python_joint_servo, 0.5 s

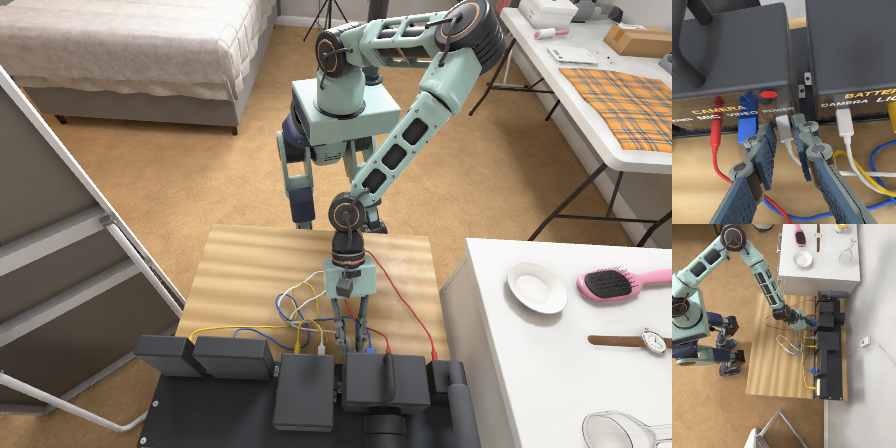R joints -22 63 -52 110 -53 -41 79, 633 -172 64, 61 -12 -78, -19 -98 0, 20. Torso joints 332. Camera 807 -303 735, -57 24 -79, 32 95 6
arm.servo_j([-0.391, 1.096, -0.901, 1.924, -0.929, -0.708, 1.372])
arm.gripper.move(0.020)
torso.move(0.332)

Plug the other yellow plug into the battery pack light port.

arm.gripper.move(0.000)
